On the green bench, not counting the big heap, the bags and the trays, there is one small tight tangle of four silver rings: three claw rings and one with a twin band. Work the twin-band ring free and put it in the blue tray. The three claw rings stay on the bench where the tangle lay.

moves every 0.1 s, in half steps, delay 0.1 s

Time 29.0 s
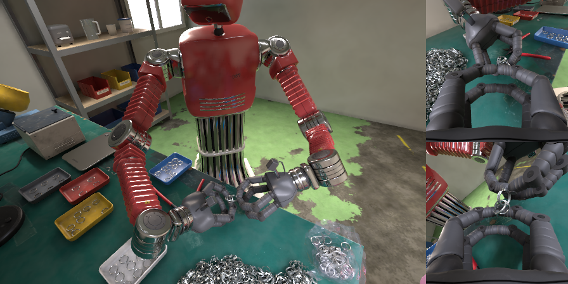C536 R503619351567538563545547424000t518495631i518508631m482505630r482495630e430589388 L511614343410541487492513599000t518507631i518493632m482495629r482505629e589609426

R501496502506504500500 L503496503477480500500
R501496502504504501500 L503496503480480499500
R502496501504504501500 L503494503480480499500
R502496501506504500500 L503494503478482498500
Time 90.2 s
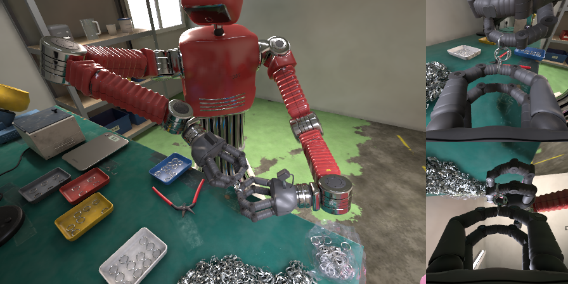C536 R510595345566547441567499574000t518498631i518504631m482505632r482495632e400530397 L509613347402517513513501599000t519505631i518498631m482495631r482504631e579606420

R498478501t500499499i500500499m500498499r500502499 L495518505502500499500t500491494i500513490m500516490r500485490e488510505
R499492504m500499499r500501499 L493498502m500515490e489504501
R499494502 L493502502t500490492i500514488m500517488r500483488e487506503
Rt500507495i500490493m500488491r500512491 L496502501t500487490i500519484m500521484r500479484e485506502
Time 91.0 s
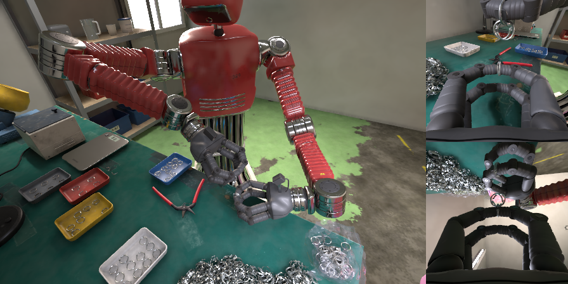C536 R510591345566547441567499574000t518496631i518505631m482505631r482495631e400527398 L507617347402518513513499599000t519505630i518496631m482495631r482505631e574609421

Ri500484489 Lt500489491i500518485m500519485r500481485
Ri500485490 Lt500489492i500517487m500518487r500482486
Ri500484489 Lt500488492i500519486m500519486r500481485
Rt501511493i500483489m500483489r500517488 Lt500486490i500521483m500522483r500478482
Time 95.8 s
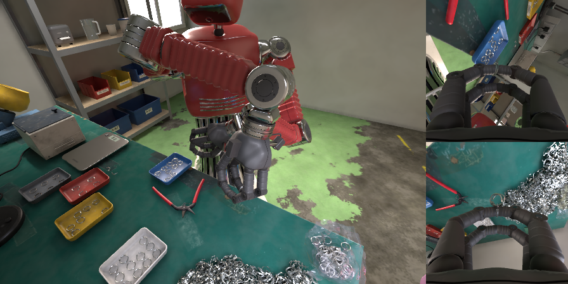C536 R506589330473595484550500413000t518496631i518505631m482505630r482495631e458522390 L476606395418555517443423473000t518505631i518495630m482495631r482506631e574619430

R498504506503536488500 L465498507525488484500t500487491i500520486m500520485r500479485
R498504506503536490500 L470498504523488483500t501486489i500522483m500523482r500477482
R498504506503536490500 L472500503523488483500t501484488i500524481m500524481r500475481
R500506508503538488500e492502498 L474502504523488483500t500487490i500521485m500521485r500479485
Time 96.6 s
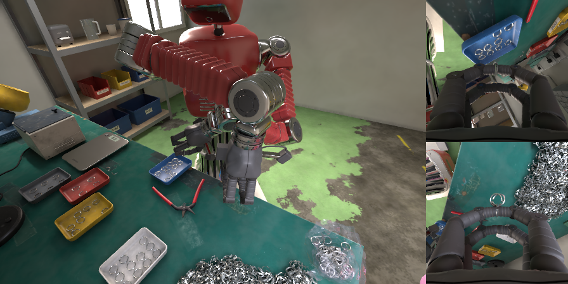C536 R506593333484599500497500400000t518496631i518505631m482505630r482495631e455525388 L464608397430566525435454439000t519505630i518495630m482495630r482505631e561612423

R500512508497536489500 L479512501520488480500t500485488i500523482m500523482r500476481
R500512508496538491500 L479512503518488480500t500483486i500525479m500525479r500474478e480474482
R502514509498538491500 L481516501518488478500t500482485i500527476m500527476r500472476e490468477
R504514507498536491500 L484516500516488477500t499484488i500524481m500524481r500475480e487468480
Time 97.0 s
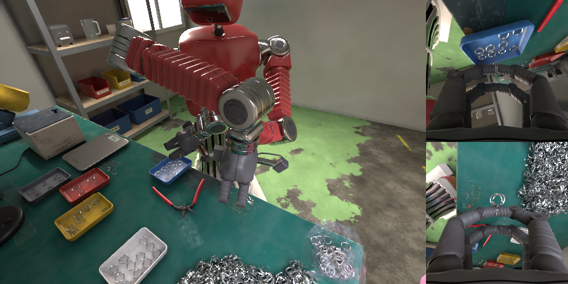C536 R507596334492600502470499405000t518496631i518505631m482505630r482495631e451525387 L459611397437572530436474428000t519505630i518495630m482495630r482505631e555608420

R502514507496538493500 L484518500516486477500t499487491i500521485m500521485r500479485e486470482
R502514509496538493500 L485518500514486479500t500491494i500516490m500516490r500484490e491468481
R502514509495536495500 L490520499512488478500t500489492i500518487m500519487r500481487e488474484
R503508505497524497500 L494512498508492486500t500487490i500521485m500521485r500479484e487484493
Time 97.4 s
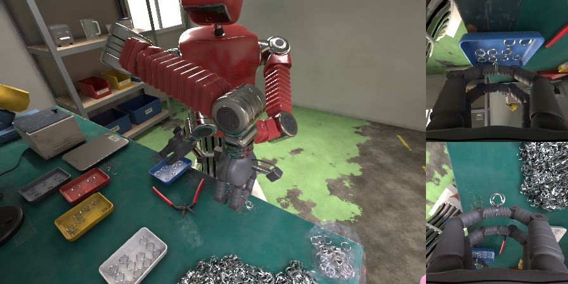C536 R508600336499600501444500417000t518496631i518505631m482505630r482495631e447525387 L456615397447578533441494420000t518505630i518495630m482495630r482505631e553601416

Lt500485488i500523482m500523482r500477481
Lt500483487i500525480m500525480r500475479
Lt500482485i500527477m500527477r500473476
Lt500486488i500523482m500523482r500477481
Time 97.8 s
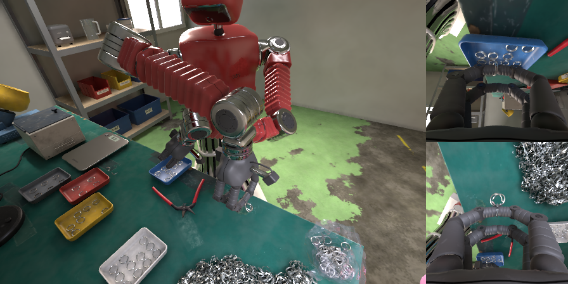C536 R508601336500600500436500423000t518496631i518505631m482505630r482495631e446524387 L456617397450580534444500417000t518505630i518495630m482495630r482505631e551599415

Lt500490492i500517487m500517487r500483487
L499498502t500494494i500512491m500512491r500488491
R499496502 Lt500498497i500505496m500506495r500494495
Lt501501499i500500499m500501498r500499498
Lt501501499
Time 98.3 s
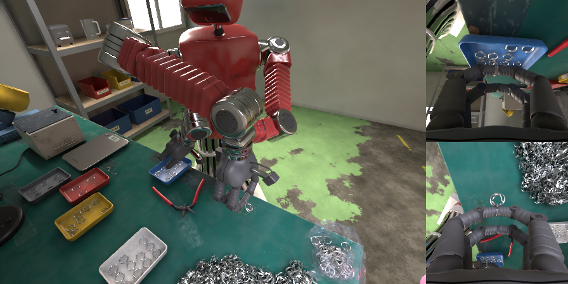C536 R508601336500600500436500423000t518496631i518505631m482505630r482495631e446524387 L455617396450580534443500418000t518506630i518496630m482495630r482505630e551599415

R499496502 Lm500501499
Li500501499r500498499
L500504500
L498518499
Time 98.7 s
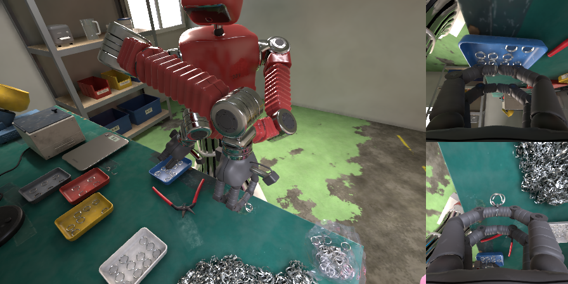C536 R508601336500600500436500423000t518496631i518505631m482505630r482495631e446524387 L455618397450580534443500418000t519508630i518495630m482494630r482506630e551599415

L499526498
L498526499
L500522500t500499500
L499518502t500498500
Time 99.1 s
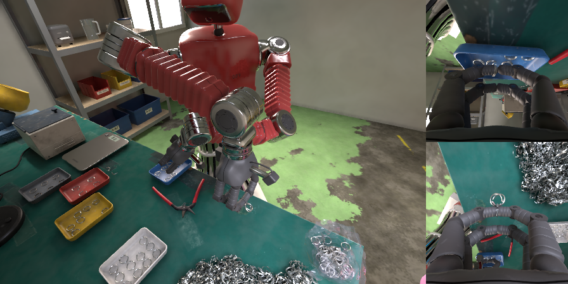C536 R508601336500600500436500423000t518496631i518505631m482505630r482495631e446524387 L455623396450580534443500418000t519508629i518494629m482494630r482507630e551601416

L499510502i500502500
hold
Li500502499
hold
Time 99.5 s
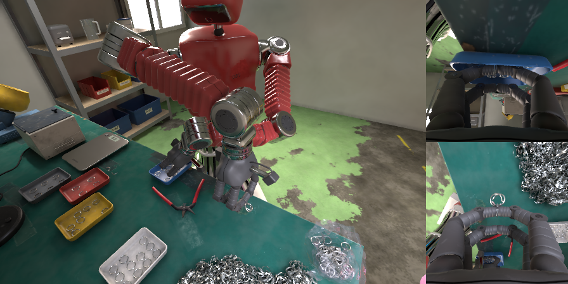C536 R508601336500600500436500423000t518496631i518505631m482505630r482495631e446524387 L455626396450580534443500418000t519507630i518494630m482494630r482507630e551602416

Li500502499
hold
Lm500501499r500499499
L501498502t500503500i500497500m500497500r500503500
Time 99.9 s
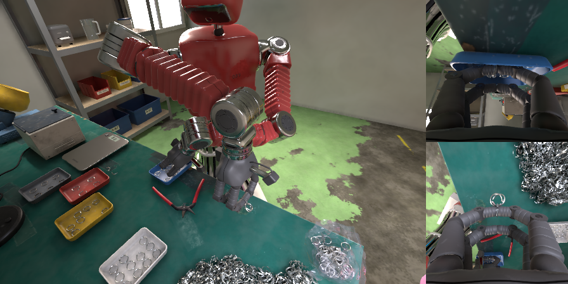C536 R508601336500600500436500423000t518496631i518505631m482505630r482495631e446524387 L455626396450580534443500418000t519508630i518494630m482493630r482507630e551602416

Lt500507500i500491500m500491500r500509500
L501498504t500509501i500489501m500489501r500511501
L501498504m500492501r500508501
L503496505t500502500i500496500
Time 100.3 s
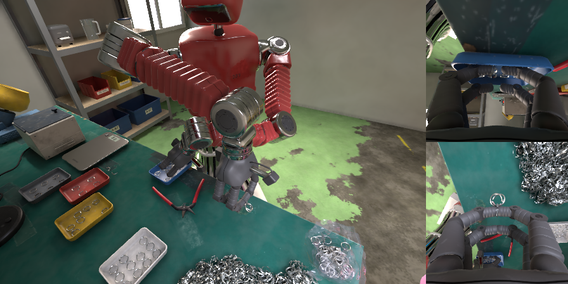C536 R508601336500600500436500423000t518496631i518505631m482505630r482495631e446524387 L455626396450580534443500418013t519515631i518486630m482485630r482515631e552603417

Li500499500m500499500r500501500
Li500501500m500501500r500499500
L499498502
Lt500499500
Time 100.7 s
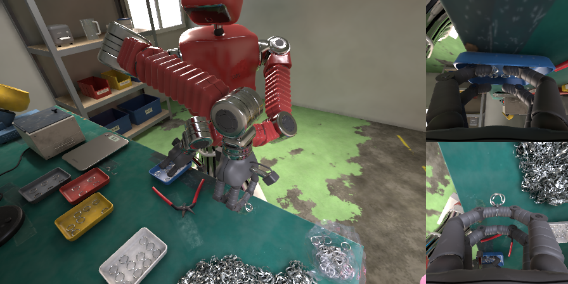C536 R508601336500600500436500423000t518496631i518505631m482505630r482495631e446524387 L456625397450580534443500418016t519516630i518484630m482483631r482517631e552603417

Lm500501500r500499500
R499496502500494500500 L499494502
R498498499501482498500 L503488505m500501500r500499500
R497498497499472498500 L504480507i500501500m500501500r500499500
R497498495499468498500 L506472510
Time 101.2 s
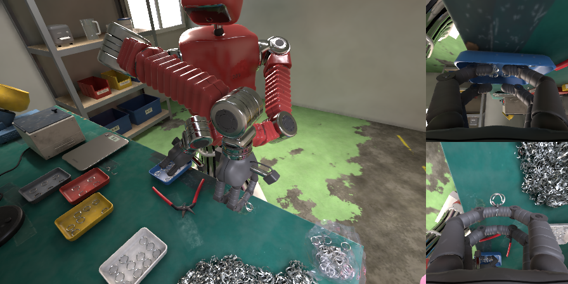C536 R508601336500600500441500419000t518496631i518505631m482505630r482495631e446525387 L456625397450580534443500417014t519515630i518485631m482485630r482516631e553603417

R499498498499468498500 L506460510500498500500
R499500498499466498500 L506446508500490500500
R499500496499466498500e494504500 L515436506501482502500
R499500496499470498500 L539438502501474504500e541506501
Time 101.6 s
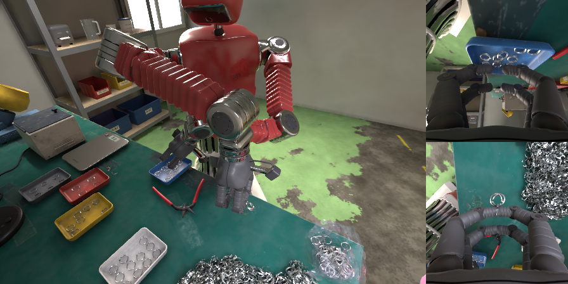C536 R508602335502600499462500407000t518496631i518505631m482505630r482495631e444527386 L457617399449580532446500416014t519515630i518486630m482485630r482515631e554601415

R501502498499474498500 L566442499503470505500e562516506
R501506498499478498500 L588452496503470505500e580520511
R501506496499482498500 L598458497503470505500e587516517
R501512498499484498500 L596468498503470505500e585518523
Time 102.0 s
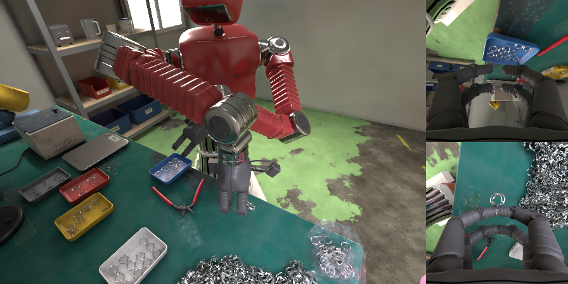C536 R508603334504600499481500402000t518496631i518505631m482505630r482495631e443528386 L470605398441578522465500406014t519515630i518486630m482485630r482515631e566603416

R502518499501484498500 L590474497501472504500e578516527
R502524499501484498500 L590478495501472504500
R505526497499486498500 L592480495501470504500
R503530497499488498500 L594482496501470504500
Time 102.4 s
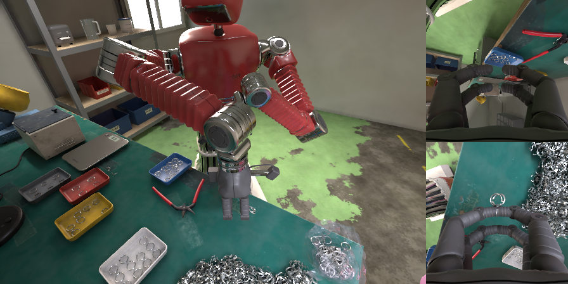C536 R508607333506600500493500400000t518496631i518505631m482505630r482495631e443531385 L490599396435575509486499401014t519515630i518486630m482485630r482515631e584606422

R503532497501490498500 L591484493501472504500
R502532499501492498500 L587486492501472504500
R502532501499494498500 L583488493501472504500
R500530500499496498500 L578492494499472504500e553510549
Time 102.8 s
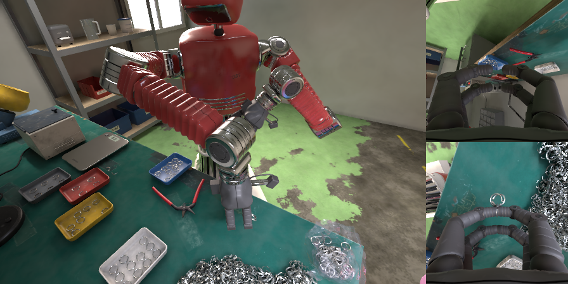C536 R509615332507600500501500400000t518496631i518505631m482505630r482495631e443536383 L509596394432573494509500400014t519515630i518486630m482485630r482515631e601608431

R500526500501496498500 L573492490499470504500
R502522501501498498500 L571494490499470504500
R502520501 L571494490499470504500
R499520502499500498500 L573494488499468504500
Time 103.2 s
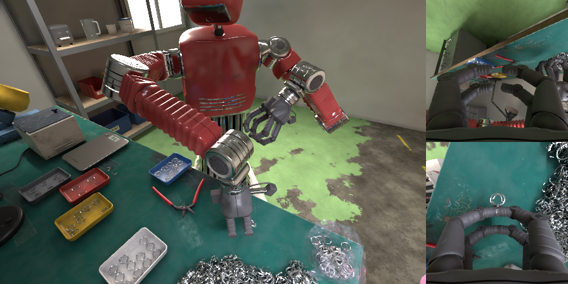C536 R509621332509600500504500400000t518496631i518505631m482505630r482495631e443540383 L526595392432570478530500405014t519515630i518486630m482485630r482515631e612610442

R499520502 L574494486497466503500
R499518502501500498500 L574494486497464503500
R500518500501500498500 L565494488497468503500
R500514500 L535496493
